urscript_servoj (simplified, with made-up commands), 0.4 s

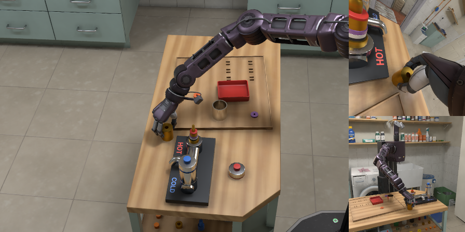R joints 68 58 -102 59 119 -24 -34, 558 -391 34, 0 0 -100, 96 29 0, 35, tips 13 15 104, 20 63 105, 5 63 105, -8 36 47, -18 35 43. Torso joints 762. Base. Camera 885 755 1319, -21 -67 -72, -93 35 -6
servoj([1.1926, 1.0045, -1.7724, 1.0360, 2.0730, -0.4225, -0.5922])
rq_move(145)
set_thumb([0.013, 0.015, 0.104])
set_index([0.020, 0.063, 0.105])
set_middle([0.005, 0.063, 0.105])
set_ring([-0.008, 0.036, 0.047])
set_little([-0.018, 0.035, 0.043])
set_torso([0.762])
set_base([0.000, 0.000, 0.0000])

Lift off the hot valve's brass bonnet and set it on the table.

servoj([1.1911, 1.0019, -1.7699, 1.0315, 2.0751, -0.4240, -0.5954])
rq_move(123)
set_thumb([0.014, 0.010, 0.104])
set_index([0.020, 0.067, 0.105])
set_middle([0.005, 0.067, 0.105])
